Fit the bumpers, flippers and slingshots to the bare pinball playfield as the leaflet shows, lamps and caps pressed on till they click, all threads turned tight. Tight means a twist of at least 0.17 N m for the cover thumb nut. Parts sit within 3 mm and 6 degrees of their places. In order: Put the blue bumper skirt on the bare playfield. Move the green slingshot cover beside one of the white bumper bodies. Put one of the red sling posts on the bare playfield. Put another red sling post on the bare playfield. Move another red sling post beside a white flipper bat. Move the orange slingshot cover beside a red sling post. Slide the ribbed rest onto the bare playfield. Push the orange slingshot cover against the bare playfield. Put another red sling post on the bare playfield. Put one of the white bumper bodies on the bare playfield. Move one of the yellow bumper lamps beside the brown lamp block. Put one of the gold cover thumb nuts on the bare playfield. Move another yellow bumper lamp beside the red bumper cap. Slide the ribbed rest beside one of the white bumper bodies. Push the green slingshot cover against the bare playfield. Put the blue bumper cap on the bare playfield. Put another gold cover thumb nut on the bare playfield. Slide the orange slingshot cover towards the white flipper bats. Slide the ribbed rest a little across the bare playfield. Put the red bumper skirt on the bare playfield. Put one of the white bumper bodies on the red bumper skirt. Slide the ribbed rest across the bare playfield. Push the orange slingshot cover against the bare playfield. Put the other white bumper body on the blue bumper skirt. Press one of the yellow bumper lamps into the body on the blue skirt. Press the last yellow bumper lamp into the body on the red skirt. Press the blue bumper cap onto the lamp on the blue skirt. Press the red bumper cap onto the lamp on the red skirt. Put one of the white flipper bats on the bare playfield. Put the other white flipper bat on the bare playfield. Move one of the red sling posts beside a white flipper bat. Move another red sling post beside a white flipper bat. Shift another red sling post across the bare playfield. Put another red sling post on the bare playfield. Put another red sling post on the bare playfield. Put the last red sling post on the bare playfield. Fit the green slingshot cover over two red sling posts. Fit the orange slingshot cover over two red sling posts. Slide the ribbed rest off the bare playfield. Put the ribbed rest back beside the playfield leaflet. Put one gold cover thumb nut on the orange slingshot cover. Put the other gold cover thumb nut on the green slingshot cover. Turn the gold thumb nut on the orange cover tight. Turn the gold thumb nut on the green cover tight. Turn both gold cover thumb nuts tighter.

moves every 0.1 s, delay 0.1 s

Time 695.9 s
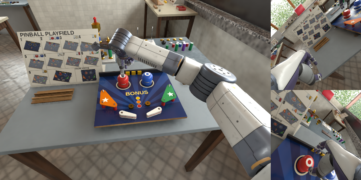C544 R487599389500600500503500600047t515516624i523577625m506578625r490540566l479539560e559566325 L380581300500600500500500400019t515476624i515430625m506456574r490460566l479461559e363576208 E493544

R509498464500484500500t500503500i500495500m500495500r499500500l501500500
R511499457500481500500t500503500i500495500m500495500
R511498455499479500500t500502500i500495500m500495500r500500501l500500501e539506492
R511498455499479500500t500503500i500499500m500499500e538504491
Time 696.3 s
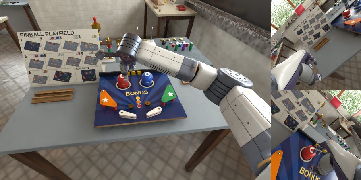C544 R490599374500600501479499598039t515520624i523573625m506574625r490540566l479539560e573569323 L380581300500600500500500400019t515476624i515430625m506456574r490460566l479461559e363576208 E493544

R510498455499479500500t500511498i500495499m500495499r500500498l500500498e533502491
R510499454499479500500t500502500i500498500m500499500r500500499l501500500e531503490
R510499456499479500500t500507499i500495499m500495499r500500498l500501498
R509504461499482500500t499495502i500502501m500501501r500500501l500500501
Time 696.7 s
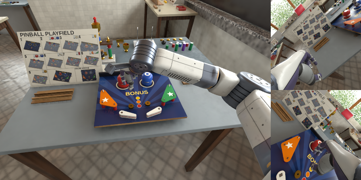C544 R494598356500600501453499588029t515526623i523569625m506571625r490540565l479539559e585570319 L380580300500600500500500400019t515476624i515430625m506456574r490460566l479461559e363576208 E493544

R507510469499485500500t500496501
R504517481499491500500
R502518492t500498500
R500513498
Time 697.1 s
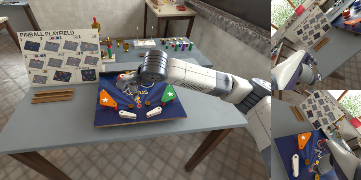C544 R496603347500600500441500581034t515522625i523572626m506572625r490540566l479539560e591574315 L380580300500600500501500400019t515476624i515430625m506456574r490460566l479461559e363576208 E493544

R500506500
hold
hold
hold
R500506501
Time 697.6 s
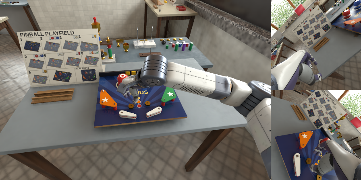C544 R496604347500600500441500581035t515522625i523572626m506572625r490540566l479539560e591574315 L380580300500600500500500400019t515476624i515430625m506456574r490460566l479461559e363575208 E493544

R500514501
R501524501
R501528501
R500526500
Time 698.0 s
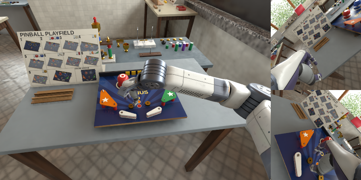C544 R496612348500600500441500581035t515522625i523572626m506572625r490540566l479539560e592578313 L380580300500600500500500400019t515476624i515430625m506456574r490460566l479461559e363575208 E493544

R500518500
R500509500
hold
R500501500
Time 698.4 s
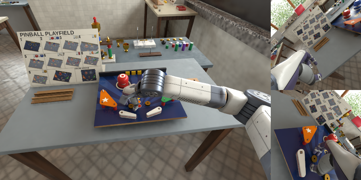C544 R496617348500600500441500581035t515522625i523572626m506572625r490540566l479539560e592581312 L380580300500600500500500400019t515476624i515430625m506456574r490460566l479461559e363575208 E493544

hold
hold
Rt500506500i500494500m500495500
hold
Rt500506500i500493500m500495500
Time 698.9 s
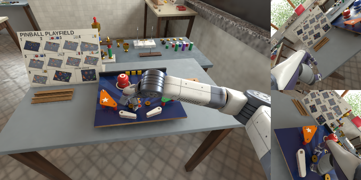C544 R496617348500600500441500581027t515526625i523567626m506568626r490540566l479539560e592581312 L380580300500600500500500400019t515476624i515430625m506456574r490460566l479461559e363575208 E493544

Rt500505500i500493500m500495500
Rt500505500i500493500m500495500
Rt500499500i500498500m500494500
Ri500499499m500494500
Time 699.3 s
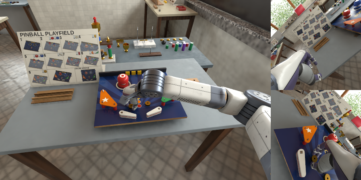C544 R496617348500600500441500581020t515527625i524563626m506562626r490540566l479539560e592581312 L380580300500600500500500400019t515476624i515430625m506456574r490460566l479461559e363575208 E493544

Rt501507498i500494498m500498499
Rt501516496i499491498m500497498r500500498l500501498
Rt501520495i499490498m500496497r500500497l501500497
Rt501518495l501501497
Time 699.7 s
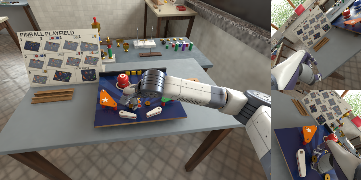C544 R496617348500600500441500581017t514530624i525561626m506562625r490540564l479539557e592581312 L380580300500600500501500400019t515476624i515430625m506456574r490460566l479461559e363575208 E493544

Rt502517495m500494497r500500497l501501497
Rt503516495i498490496r500500497
Rl500500498
Rt504516495r500500497l500500498
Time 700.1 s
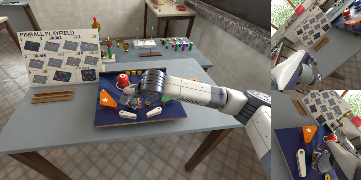C544 R496617348500600500441500581017t514530624i525561626m507562625r490540560l479540554e592581312 L380580300500600500500500400019t515476624i515430625m506456574r490460566l479461559e363575208 E493544

hold
R500499500r500501497l500501498
R500497500
R500492500e501493502
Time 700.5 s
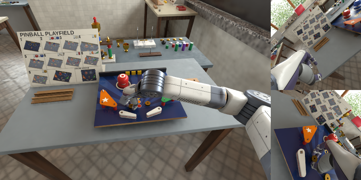C544 R496617348500600500441500581017t515530624i525561626m507562625r490541557l478541552e592581312 L380580300500600500500500400019t515476624i515430625m506456574r490460566l479461559e363575208 E493544

R500485500i497489497r500501499l500501499
R497473502t503517495
R491460505i497488496m499493497r499501499
R478458512500497500500t503518495r499501499l500500499
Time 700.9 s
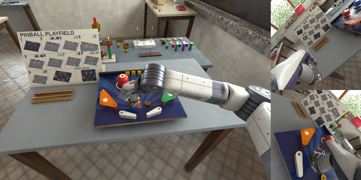C544 R494605349500600500441500581017t515530624i524561626m506562625r490542557l478542551e590576315 L380580300500600500500500400019t515476624i515430625m506456574r490460566l479461559e363576208 E493544

R463471519500492500500
R451486525500488500500r500501499
R447496528500487500500t504519494i498488496
R447500529500487500500t504521493i498487495m500493497e450493512
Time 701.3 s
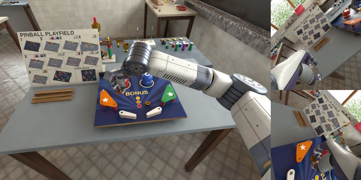C544 R479599357500600500431500572017t515529625i524561626m506562625r490543556l478542551e574571322 L380581300500600500501500400019t515476624i515430625m506456574r490460566l479461559e363575208 E493544

R449504527500488500500t504522493e450493509
R460508521501491501500i497486495
R477515512501495501500
R492515505
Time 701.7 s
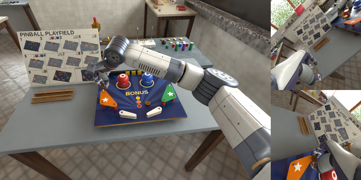C544 R463603366500600499422501563016t516530624i524561626m506562625r490543556l478542551e559570324 L380580300500600500500500400019t515476624i515430625m506456574r490460566l479461559e363575208 E493544

R500510501
hold
R500501500
hold
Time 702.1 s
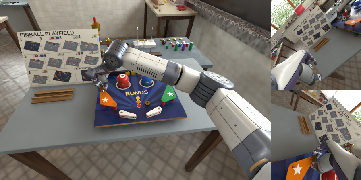C544 R462604366500600500422500563016t516530624i524561626m506562625r490543556l478542551e558571324 L380580300500600500501500400019t515476624i515430625m506456574r490460566l479461559e363575208 E493544

hold
R500500502498500502500
R500500503497500504500
R500501503497500503500
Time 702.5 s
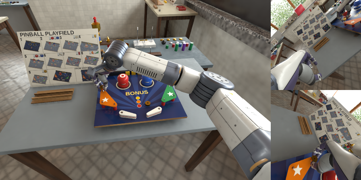C544 R462605367498600498422499563016t516530624i524561626m506562625r490543556l478542551e559572324 L380580300500600500501500400019t515476624i515430625m506456574r490460566l479461559e363575208 E493544

hold
R500502500
R500504499t502521493m500493498
R500507500
